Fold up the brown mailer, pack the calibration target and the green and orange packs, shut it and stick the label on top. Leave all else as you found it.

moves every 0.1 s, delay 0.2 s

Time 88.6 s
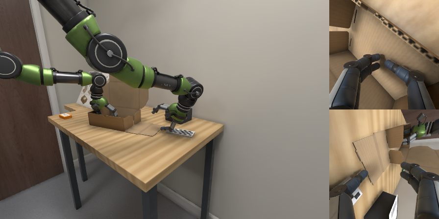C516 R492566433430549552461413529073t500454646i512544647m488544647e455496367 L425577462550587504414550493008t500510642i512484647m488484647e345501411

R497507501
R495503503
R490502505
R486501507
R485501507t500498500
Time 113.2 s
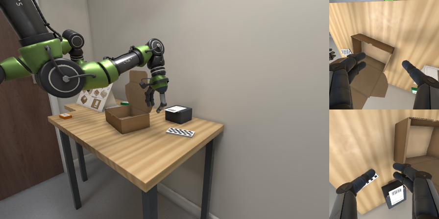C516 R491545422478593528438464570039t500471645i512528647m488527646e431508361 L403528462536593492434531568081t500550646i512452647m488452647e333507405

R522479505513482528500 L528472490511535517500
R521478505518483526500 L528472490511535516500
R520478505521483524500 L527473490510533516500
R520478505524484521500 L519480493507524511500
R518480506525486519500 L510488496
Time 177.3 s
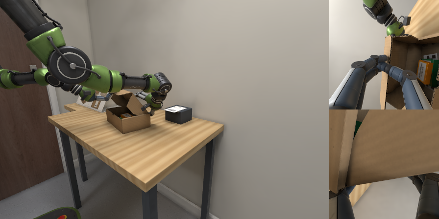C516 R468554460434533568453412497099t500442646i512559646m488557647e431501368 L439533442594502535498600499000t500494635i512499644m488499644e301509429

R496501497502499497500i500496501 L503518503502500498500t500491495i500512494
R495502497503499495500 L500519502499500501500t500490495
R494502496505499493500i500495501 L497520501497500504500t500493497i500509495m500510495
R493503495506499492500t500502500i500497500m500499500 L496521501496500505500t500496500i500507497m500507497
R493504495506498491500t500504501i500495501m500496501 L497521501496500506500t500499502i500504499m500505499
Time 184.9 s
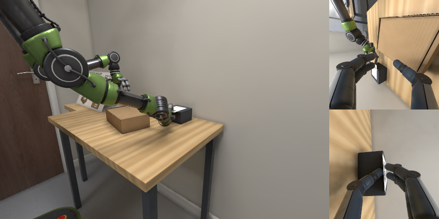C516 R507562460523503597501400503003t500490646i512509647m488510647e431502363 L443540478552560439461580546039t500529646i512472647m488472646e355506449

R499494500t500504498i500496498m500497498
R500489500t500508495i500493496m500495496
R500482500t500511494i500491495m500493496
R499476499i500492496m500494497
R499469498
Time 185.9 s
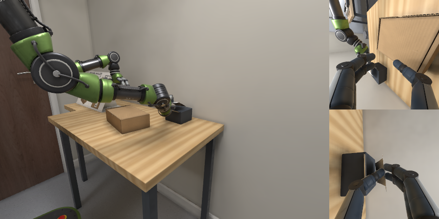C516 R507547460523504597501400504000t500494645i512506646m488507646e425506359 L443540478552560439461580546039t500529646i512472647m488472646e355506449

hold
hold
hold
hold
R473496499496503505500
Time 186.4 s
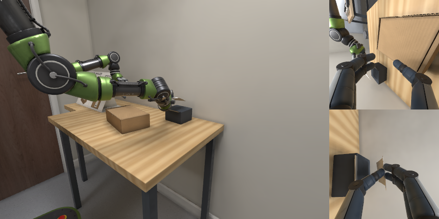C516 R507544460523504597501400503000t500494645i512506646m488507646e425506359 L443540478552560439461580546039t500529646i512472647m488472646e355506449

R445492498491505510500
R422490497488507515500
R414487496486508516500
R412487496486509517500
R412488496486508517500
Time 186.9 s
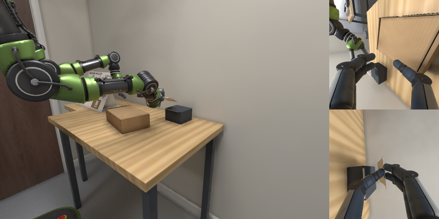C516 R488542459527518595514402514000t500494645i512506646m488507646e410511352 L443540478552560439461580546039t500529646i512472647m488472646e355506449

R412488496486508517500
R417489496487508516500
R438491497490506512500
R464495498
hold
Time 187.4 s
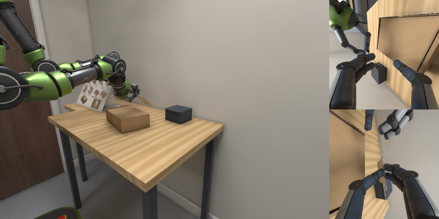C516 R458538458531539586535411528000t500494645i512506646m488507646e399513344 L443540479552560439461580546039t500529646i512472647m488472646e355506449

hold
hold
hold
R496505497
R492511494
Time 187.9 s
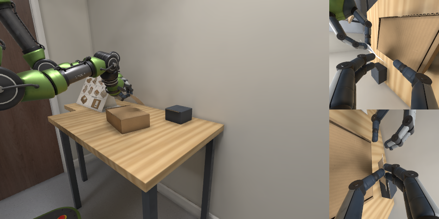C516 R452538457531544584539413530000t500494645i512506646m488507646e398513342 L443540479552560439461580546039t500529646i512472647m488472646e355506449

R487515490
R483515488
R482515487 L500499498
R483516488i500493497m500493496 L501500496
R485517489 L505502490
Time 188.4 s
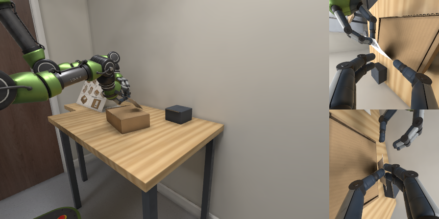C516 R448543454531544584539413530000t500494645i512506646m488507646e395513337 L443540478552560439461580546039t500529646i512472647m488472646e355506449

R486518490 L510504484
R488518491 L516506476
R489519492499500501500 L520508471
R491518493499500502500 L521510469
R492517494498500503500 L520512468
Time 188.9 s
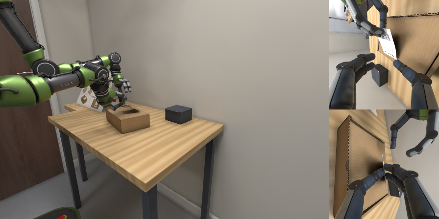C516 R443550450531544584539413530000t500494645i512506646m488507646e392512332 L447542472552560439461580546039t500529646i512472647m488472646e356506447

R495512496 L519516469
L517521470
L513524476
L509523483
L504521489
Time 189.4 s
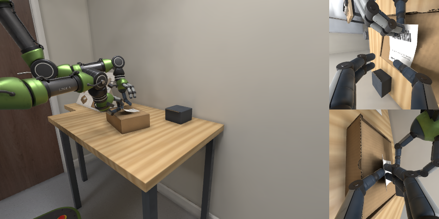C516 R441554449530546584542415532000t500494645i512506646m488507646e392512331 L455549461551560439461580546039t500529646i512472647m488472646e358507444

L501519493
L500516496
Rt500507497i500494498m500495498 L499514497
Rt500502499i500498499m500498499 Lt500505501
Rt500499500i500501500m500501500 L500509497t500509502
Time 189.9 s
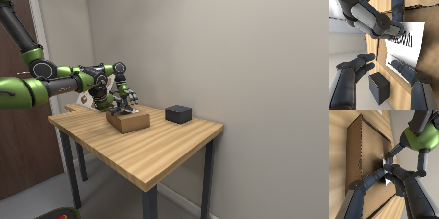C516 R441554449530546583542415532000t500494645i512506646m488507646e392512331 L456555458552560439461580546034t500523644i512472647m488472646e358507443

Rt500498500i500502500m500503500 Lt500512503
Rt500497500i500503500m500504500 L500506497t500514503
Rt500496500i500505500m500505500 Lt500516504
Rt500489500i500509500m500508501 Lt500518504
Rt500488500 Lt500520504
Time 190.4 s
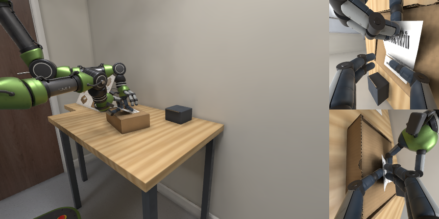C516 R441554449530546584542415532001t500491645i512509647m488510646e392512331 L456556458552561440461579547030t500520643i512472647m488472646e359507443

Rt500489500 Lt500522504
Rt500493500 Lt500523504
R498499499 Lt500525504
R494499496t500499500 Lt500526504
R489500492 Lt500528504
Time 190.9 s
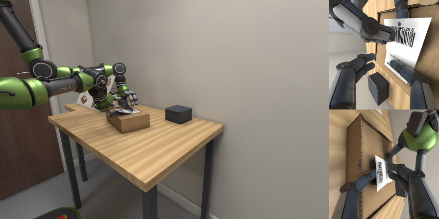C516 R441554449530546584542415532023t500477645i512517647m488517647e392512332 L456556458552561440461579547032t500521643i512472647m488472646e359507443

R485500489t500502500 Lt500529503
R481500487t500503500 Lt500531503
R479499485 Lt500531503
R481499485t500503499 Lt500532502
R485499489 Lt500532502
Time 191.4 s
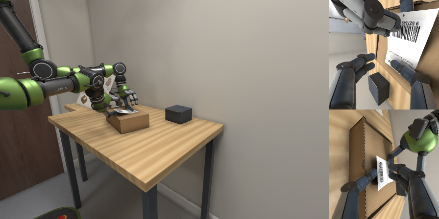C516 R437554446531545584541414531021t500479646i512517647m488517647e390512328 L456555458551561439461580546035t500524644i512472647m488472646e359507443

R490500492t500503498 Lt500533502
hold
Lt500534501
Lt500535501
Rt500499501
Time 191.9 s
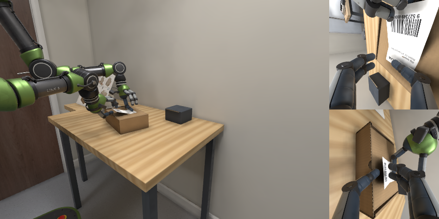C516 R433554443530546584541415532018t500482645i512517647m488517647e389511324 L456555458552561440461579547036t500526645i512472647m488472646e359506443

Lt500534500
hold
R502501502 Lt500535500
R503502503
hold
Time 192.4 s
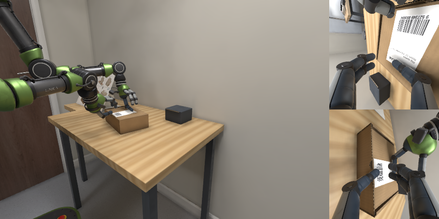C516 R433554443530546584542415532019t500481646i512517647m488517647e389511324 L456554458552561440462580547037t500527645i512472647m488472646e359507443

hold
hold
hold
R484504495495504496500
R469508490491508493500
R466516489489510491500
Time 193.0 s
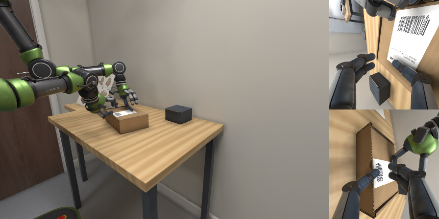C516 R434555444530546583541415532019t500481646i512517647m488517647e389511324 L456554458552561440462579547037t500527645i512472647m488472646e359507443

R475523492490511490500
R489531498491510491500 L499510500
R498536503492509492500 L499507500499501501500
R505533506493507494500 L498506499
R508527507494505495500 L496505498
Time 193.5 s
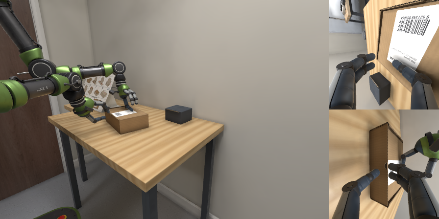C516 R424563440547551572536415538019t500481646i512517647m488517647e394511323 L457554458552561440462579547038t500528645i512472647m488472646e359507443

R507517506 L492506496
L489507494
Rm500501500 L488508494
Rm500503501 Lt500528499
Rm500505502 L490509496498500502500t500527500
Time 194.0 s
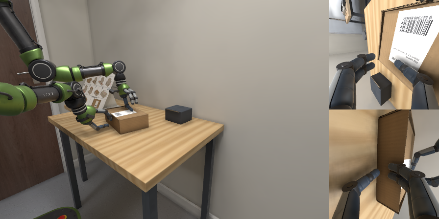C516 R426571442554553566533415541018t500481646i512517647m488514645e395512328 L457553457552560440463580547043t500532646i512472647m488472646e357507442

Lt500526500
Rm500507503 Lt500525500
Rm500508503 Lt500524500
Rm500509503 L490509496t500523500
L486509493t500522500
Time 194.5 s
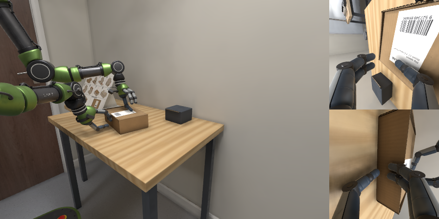C516 R426571442554553566533415541017t500481646i512517647m488513645e395512328 L456553457553559440464580548044t500533646i512472647m488472646e357507442

Rm500510504 L482509490t500521501
Rm500511504 L482509490
Rm500514505 Lt500519501
Rm500517506 L488509492t500518501
Rm500519507 Lt500517501
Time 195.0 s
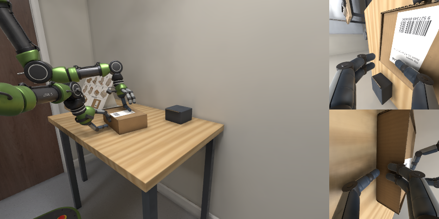C516 R426571441554553566533415541015t500481646i512516646m488510644e395512327 L454553456553560440465580548044t500534646i512472647m488472646e354508440

Ri500502501m500520507 Lt500516501
Rm500522507 Lt500515501
Rm500524507 L489509492t500515501
Rm500525507 L480509486t500514501
Ri500502501m500527507 L471509480497499504500t500513501
Rm500528507 L462509473497498505500t500512501
Rm500530507 L455510468496498506500t500511501
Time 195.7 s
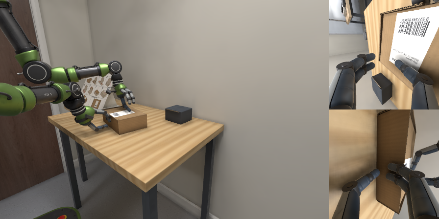C516 R425571441554553566533415541015t500481646i512516646m488510644e395512327 L453553456554560440465580549044t500533646i512472647m488472646e353509440

Ri500505502m500533508 L451513465t500511501
R501499501500500500500i500508503m500537508 L501500500500500500500t500512500i500499500m500499500
R503500504i500510503m500539507 Lt500510500
Ri500502500m500520501 Lt500508500
Ri500499499m500487498 Lt500501500
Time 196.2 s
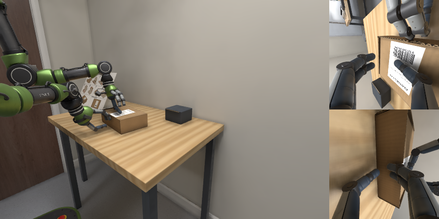C516 R425571440555551566532414540027t500481646i512518647m488533651e395512326 L445553449555560442466579551046t500535646i512472647m488472646e345511435

Rm500478497 Lt500498500
Rm500475496 Lt500496500
Ri500499500 Lt500493499
Rm500493498 Lt500493499
R499500499 Lt500497499i500501500m500501500
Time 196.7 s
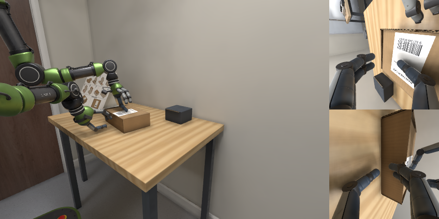C516 R424571440554553566533415541022t500481646i512518647m488521648e395512326 L450551453557560443467580550048t500537646i512472647m488471646e347510436

R495495489 L500493500499499501500t500498499i500502500
R489488476500498500500 L499485500498498503500t500494499i500505499m500505499
R498480464500493500500 L496485498497497504500t500499500i500501500m500500501
R514472457500486500500t500498500i500502500m500502500 L491492495497496504500t500495499i500503499m500504499
R532467455500481500500t500490500i500510500m500511500 L487501493496496505500t500500501i500498501m500498501
